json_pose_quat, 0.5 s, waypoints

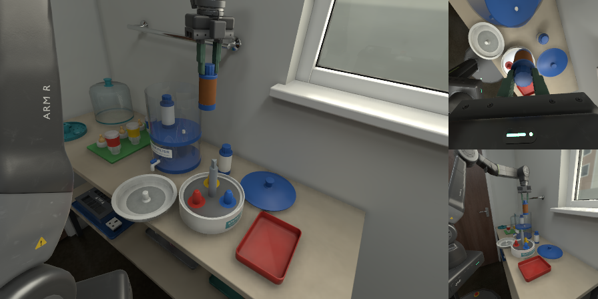R 430 413 1143, 0 0 -100, 98 21 0, 31. Base. Camera 230 -166 1297, 35 76 -55, 93 -37 8
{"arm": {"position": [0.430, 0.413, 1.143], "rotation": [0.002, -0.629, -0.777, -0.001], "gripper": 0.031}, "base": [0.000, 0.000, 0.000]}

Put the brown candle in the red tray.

{"arm": {"position": [0.483, 0.240, 1.067], "rotation": [-0.003, -0.835, -0.551, -0.001], "gripper": 0.021}}
